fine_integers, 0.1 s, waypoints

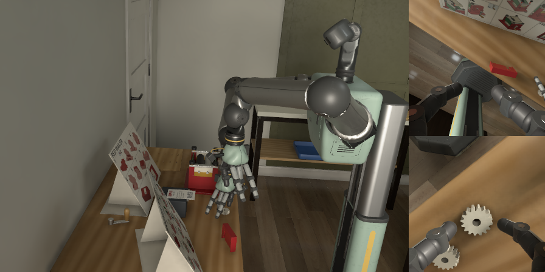R 434 -55 29, 0 0 -100, 53 85 0, 48, tips 0 -33 145, 23 101 131, 0 32 147, -23 102 129. L 440 298 308, -1 0 -100, 50 -87 0, 34, tips 0 27 145, 23 -103 129, 0 -25 147, -23 -103 129. Base. Camera 520 1474 909, 1 -94 -35, -100 -3 6
43362,-5480,2910,8673,30185,-37,4765,0,-3333,14491,2303,10058,13101,0,3201,14680,-2303,10217,12909,44016,29830,30751,30342,8071,-196,3352,0,2656,14463,2303,-10266,12918,0,-2466,14683,-2303,-10268,12889,0,0,0

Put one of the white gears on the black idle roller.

43310,-5466,1811,8667,30191,-36,4761,0,-3358,14490,2303,10283,12889,0,3211,14674,-2303,10141,12984,44019,29796,30757,30379,7889,-189,3254,0,2583,14498,2303,-10172,12998,0,-2456,14689,-2303,-10274,12882,9,26,0
